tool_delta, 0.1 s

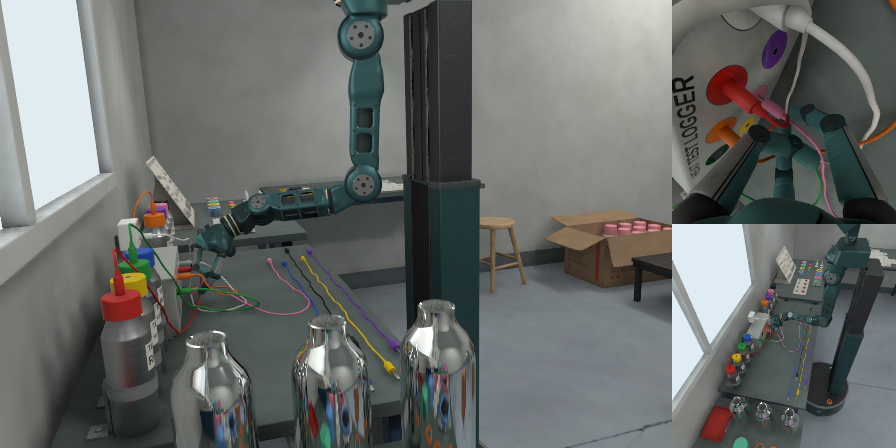R -353 399 1273, -39 88 -26, 89 44 15, 19, tips 0 30 107, 13 8 154, -7 4 153. Base. Camera 447, -1 20 98, 100 5 0

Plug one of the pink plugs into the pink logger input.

R500490504501500500485t500500500i491495496m512493493 B500500500
